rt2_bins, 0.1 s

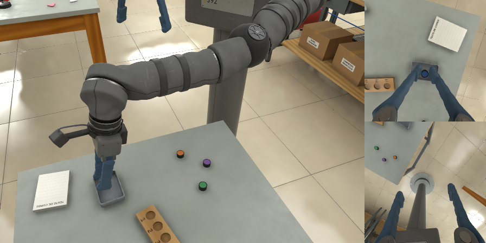R 399 -115 296, 0 0 -100, 5 -100 0, 124. L 722 -32 47, 17 -12 -98, -59 -81 0, 20. Camera 1003 340 602, -66 -37 -66, -49 87 0

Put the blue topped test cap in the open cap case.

0 128 128 128 128 128 128 0 128 128 122 128 128 128 217
